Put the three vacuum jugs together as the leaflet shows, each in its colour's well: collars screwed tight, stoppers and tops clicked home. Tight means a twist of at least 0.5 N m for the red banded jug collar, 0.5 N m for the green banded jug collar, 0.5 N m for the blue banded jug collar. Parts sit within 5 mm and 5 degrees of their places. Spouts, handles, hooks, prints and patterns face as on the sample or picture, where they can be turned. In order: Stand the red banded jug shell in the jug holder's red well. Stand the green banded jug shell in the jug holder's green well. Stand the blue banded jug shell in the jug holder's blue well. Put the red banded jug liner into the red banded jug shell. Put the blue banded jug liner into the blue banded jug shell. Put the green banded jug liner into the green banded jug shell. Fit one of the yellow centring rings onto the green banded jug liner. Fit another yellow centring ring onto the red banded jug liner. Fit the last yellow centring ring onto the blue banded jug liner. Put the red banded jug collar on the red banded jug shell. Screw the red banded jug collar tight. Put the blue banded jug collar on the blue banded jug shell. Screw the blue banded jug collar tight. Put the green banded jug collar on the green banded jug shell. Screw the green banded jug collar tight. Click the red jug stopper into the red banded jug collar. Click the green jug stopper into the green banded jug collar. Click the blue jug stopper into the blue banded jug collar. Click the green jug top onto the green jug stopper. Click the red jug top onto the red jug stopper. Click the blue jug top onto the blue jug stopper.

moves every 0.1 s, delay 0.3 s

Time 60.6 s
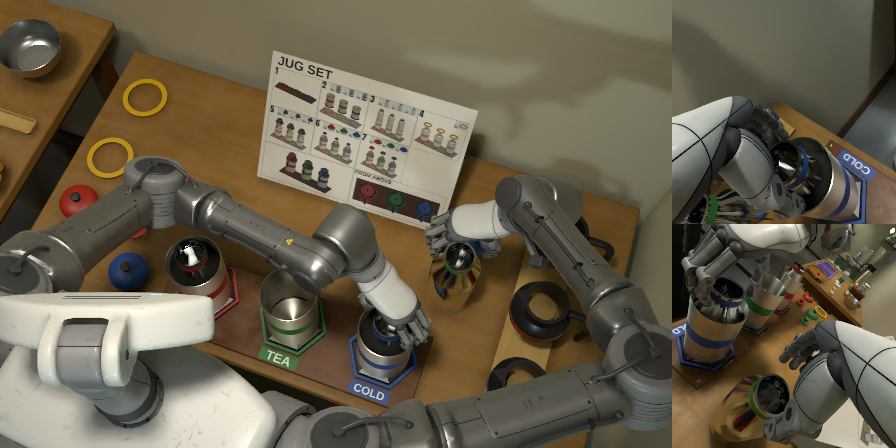C565 R557827386500600499402500518075t511505634i525597636m507597636r489597632e593739308 L522829354501600500423501564076t511495634i525403636m507403635r489403631e423794399

R498507500t501508500i500490500m500489500r500490500
Rt501509500i500490500m500489500r500489500
R498500499t500497500m500499500r500495500
Rt500511498i500495499m500497498r500498500
Rt502526495i499490498m500493498
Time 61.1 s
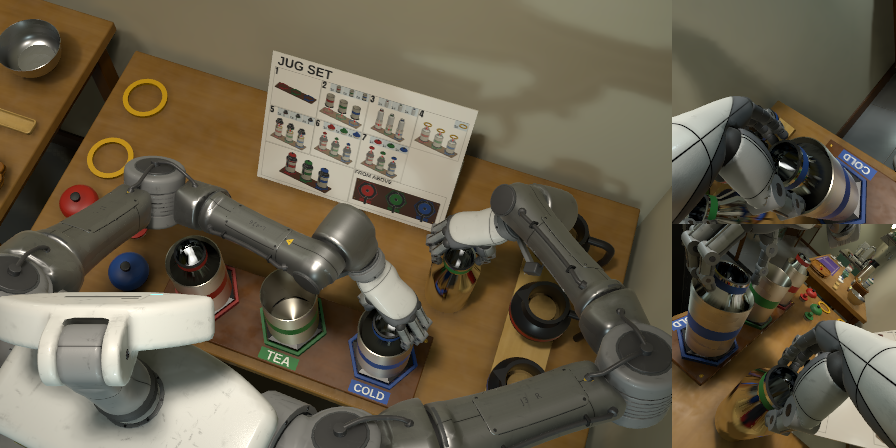C565 R557834386500600499402500518054t513515634i525585636m506585636r489584632e593743309 L522829354501600500423501564076t511495634i525403636m507403635r489403631e423794399

R499498499t503537490i499484496m500490497 Lt500502500i500498500m500498500r500497500
R498493499t503534491m500489497e499497504 L498494500t499505500i500494500m500494500r500494500
R495486499500499500500t503535490i498478495m500484496r500497500e500492502 L496488501500499500500t499508500i500491500m500491500r500491500
R490475498501497500500t503534491r500496500e501485501 L490482505500497500500t498510500i500490500m500490500r500490500
R485465496500496500500t503534491e501483500 L483480511500495500500t498510499i500493500m500490500r500490500
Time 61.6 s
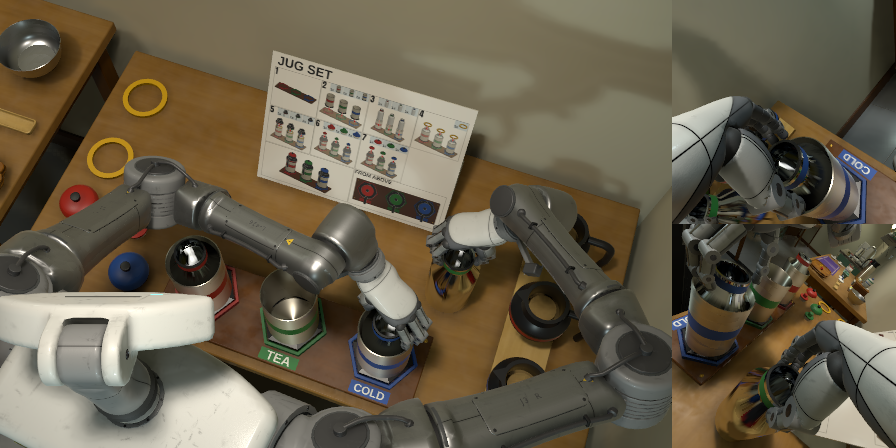C565 R557833386500600499402500518050t513519634i525584635m507585635r489580632e593742309 L522828354501600500423501564080t511497634i525401636m507401635r489400631e423794399

R480453496500495500500t503535490e502478498 L475481518500492500500i500495499
R474446495500493500500t503535490e500475500 L468485522500489500500i500497499
R471443494500492500500t503535490e499474501 L458494528500486500500
R470442494499492500500t503535490e497474505 L452501534500484500500
R469443494499492500500t503535490 L449507537500483500500
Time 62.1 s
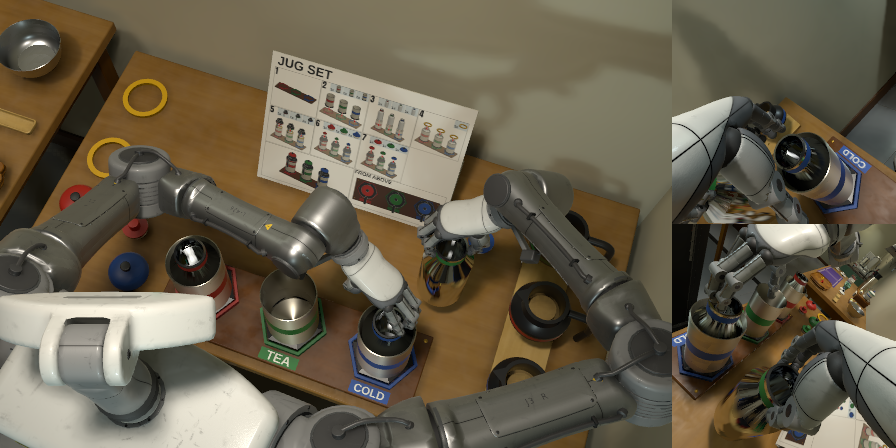C565 R549814385500600500400500510050t513518634i525583635m507584635r489577632e594731307 L513820361501600500416501554104t509510633i525391636m507388636r489387632e413792404

R467446494499491500500t503535490 L449511538500482501500e437508493
R464454492499490500500t503535490 L449512537500482501500e437505488
R460465491499489501500t503535490 L450513536500483501500e438501486
R454477490499487501500t503535490 L451512536500483501500e442498485
R447485490500485501500t503535490 L452512535500483501500
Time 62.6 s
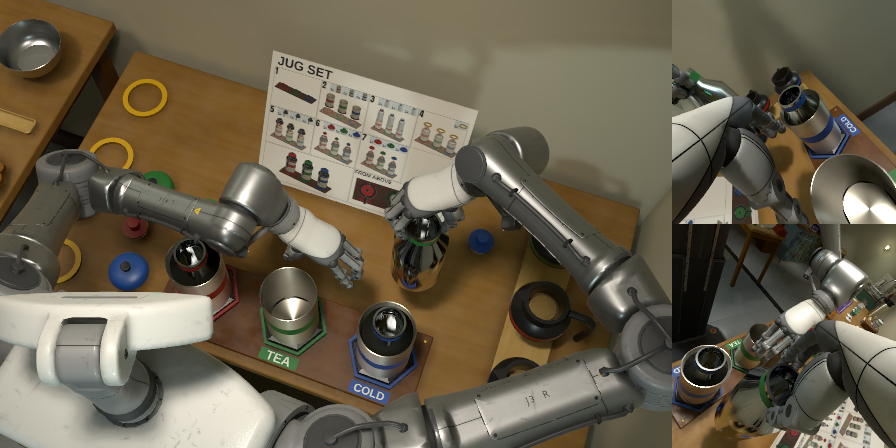C565 R533787381501600500400501494050t513518634i525583635m507584635r489577632e592718309 L487823380501600500403501526104t509510633i525390636m507387636r489387632e380796402

R441494488500483500500t503535490 L452513535500483500500
R439501487499482500500t503535490e480502543 L451514536501483500500
R438504486499482500500t503535490e476504546 L450515537501483501500
R440505486500483501500t503535490e472505546 L450517536500483501500
R449505488500486501500t503535490 L452520535500483500500
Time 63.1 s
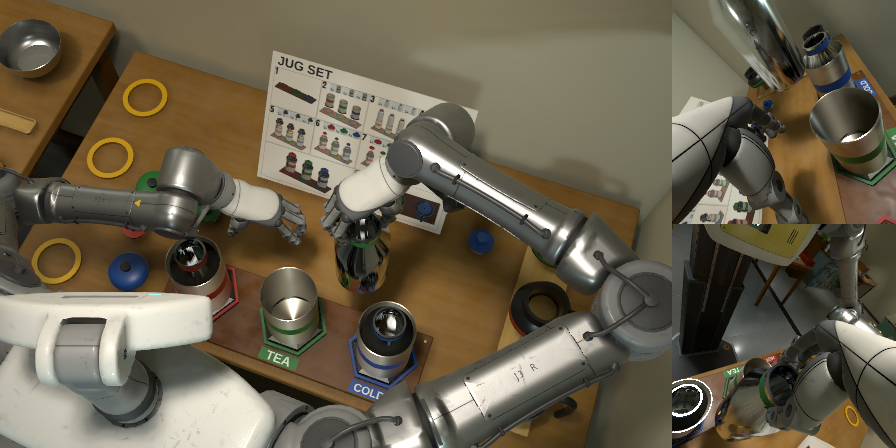C565 R505781376501600499406501466050t513518634i525583635m507584635r489577632e585716326 L462830399501600500400501495104t509510633i525390636m507387636r489387632e350794392

R459505490500488501500t503535490 L453522535501483500500
R473503493500492501500t502535490 L454523534501483500500
R484502495500495501500t502535490 L454523533501483501500
R493501496t502535490 L456522532501484501500
Rt502535490 L458521531501485500500
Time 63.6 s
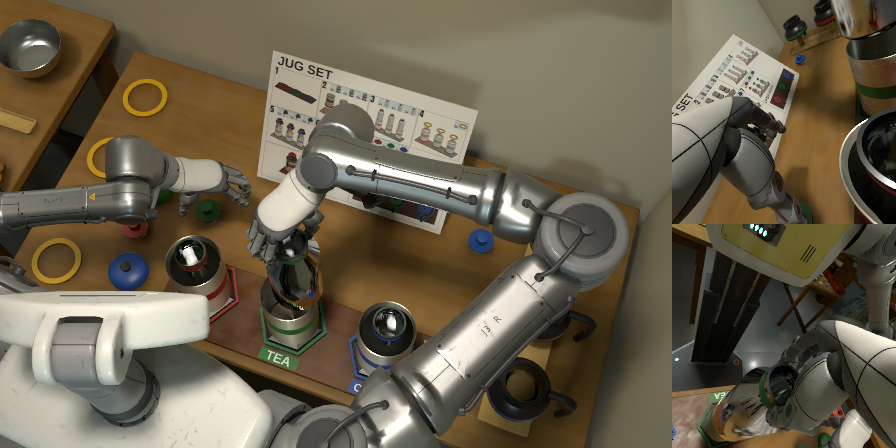C565 R480784371501600499417501444050t513518634i525583635m507584635r489577632e572718345 L436841419502600500406501465104t509510633i525390636m507387636r489387632e330788379

Rt502535490 L457522533500484500500
Rt502535490 L454523534500484501500
Rt502535490 L454524534501483501500
Rt502535490 L454524534501483500500
Rt502535490 L454524534501483500500
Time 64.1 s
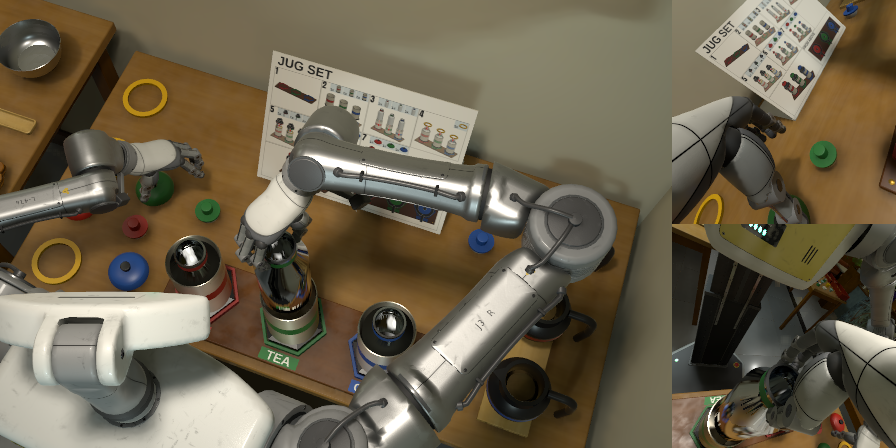C565 R478784370501600499418500443050t513518634i525583635m507584635r489577632e571719346 L412853437501600500420501439104t509510633i525390636m507387636r489387632e322786370

Rt502535490 L455523534501483501500
Rt502535490 L457521532501484501500
Rt502535490 L460520530501486501500
Rt502535490 L466517526501487500500
Rt502535490 L472515522501489500500
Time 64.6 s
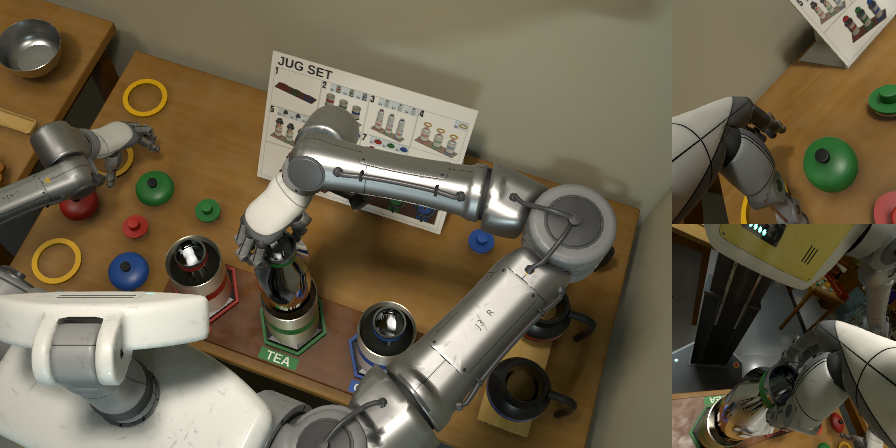C565 R478784371501600499418500443050t513518634i525583635m507584635r489577632e571719346 L388865455501600500442501418104t509510633i525390636m507387636r489387632e322790366

Rt502535490 L481510515501492501500
Rt502535490 L489506509501495501500
Rt502535490 L496502503
Rt502535490
Rt502535490 L501499499500500500500
